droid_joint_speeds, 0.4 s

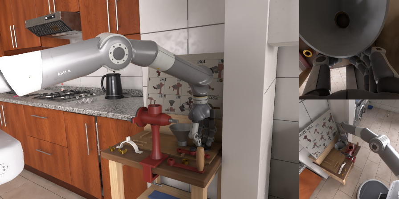R joints 21 69 11 43 -32 78 -31, 799 -210 41, 5 1 -100, 100 -7 5, 21, tips 0 -19 174, 30 12 175, 0 26 179, -30 11 175. Torso joints 796. Base. Camera 10 -628 389, 73 66 -18, 66 -75 -4

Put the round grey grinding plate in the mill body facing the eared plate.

[0.00, -0.01, 0.00, 0.01, 0.00, -0.01, 0.00, 0.79, 0.000, -0.027, 0.003, 0.000, 0.021, 0.001, 0.000, 0.032, 0.001, 0.000, 0.023, 0.001, 0.000, 0.000, 0.000, 0.000]
